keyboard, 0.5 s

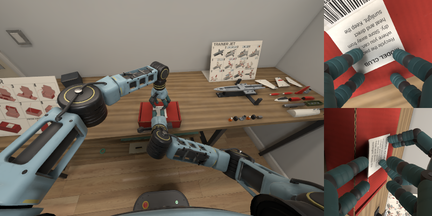R -12 439 335, -1 50 87, -14 -86 49, 22, tips 18 -19 131, 19 18 131, -19 19 131, -19 -19 131. L -13 463 439, 0 100 2, -91 -1 41, 36, tips 18 26 131, 19 -26 131, -19 -26 131, -19 25 131. Base. Head -4 48. Camera 1367, 0 74 67, 100 0 0

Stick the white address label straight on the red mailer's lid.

R> d1 r1 w7 i2 e11 j1 L> z2 index 0 2 0 ring 0 1 1
